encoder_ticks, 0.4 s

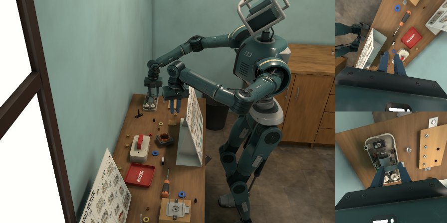R joints 70 35 -93 52 -94 70 -64, 567 -325 71, -2 -1 -100, -99 15 1, 37. L joints 98 52 -85 88 -85 102 138, 500 297 370, 0 -1 -100, 98 18 0, 16. Torso joints 477. Base. Camera 654 1619 1275, -8 -82 -56, -100 8 2
2844,2446,991,2635,975,2839,1325,37,3168,2637,1086,3055,1083,3207,3617,16,477,0,0,2048

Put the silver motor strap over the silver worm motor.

2834,2387,999,2519,984,2829,1267,26,3167,2637,1086,3054,1083,3207,3617,16,477,0,0,2048
